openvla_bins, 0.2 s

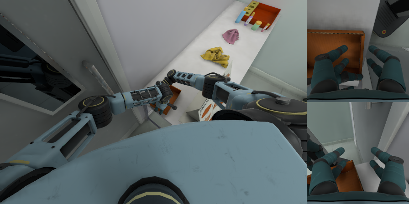R -27 -24 714, -73 67 13, -59 -71 38, 59, tips 19 -38 131, 19 37 131, -19 38 131, -19 -38 131. L 58 40 710, 1 40 92, -54 77 -33, 47, tips 18 32 131, 19 -31 131, -19 -31 131, -19 31 131. Base. Head -17 66. Camera 718, 0 -41 -91

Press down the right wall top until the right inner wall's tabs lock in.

130 119 118 129 129 126 134 128 128 128 128 128 128 128 128 128 128 129 127 126 124 115 140 135 125 158 128 129 128 128 127 128 128 126 128 128 129 128 128 128 128 128 128
